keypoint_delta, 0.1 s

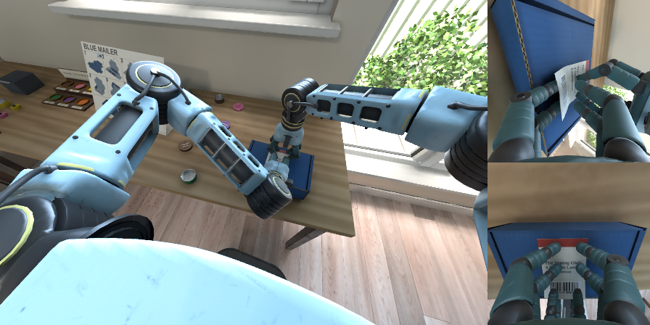R 134 450 349, 0 100 0, 94 0 -33, 21, tips 19 -19 131, 19 18 131, -19 19 131, -19 -18 131. L 107 444 287, 26 64 72, 24 -77 60, 17, tips 19 16 131, 19 -17 131, -19 -16 131, -19 16 131. Base. Head 20 55. Camera 535, 0 82 57, 100 0 0

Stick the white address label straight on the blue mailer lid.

R500509500496500501505499498t500497501i500502501m500500500r500497501 L500499500501496502499503497t500500500i500497500m500499500r500500500
